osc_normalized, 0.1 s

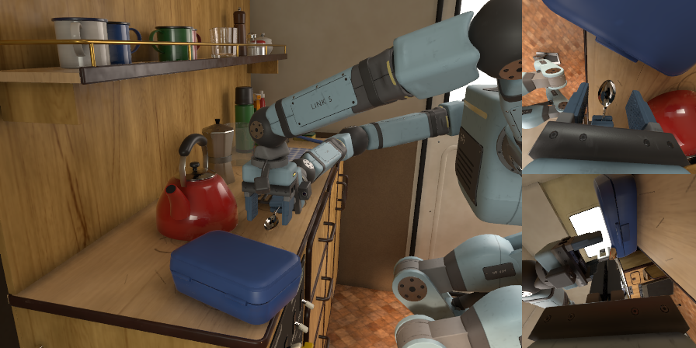R 561 384 893, 7 99 -11, -11 -11 -99, 3. L 566 452 900, 0 0 -100, 100 -6 0, 60. Camera 381 1182 1212, 25 -92 -29, -96 -27 0

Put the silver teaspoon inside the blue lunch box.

[0.000, 0.000, 0.000, 0.000, 0.000, 0.000, 1.00, 0.003, 0.008, 0.026, 0.000, 0.000, 0.000, -0.28]
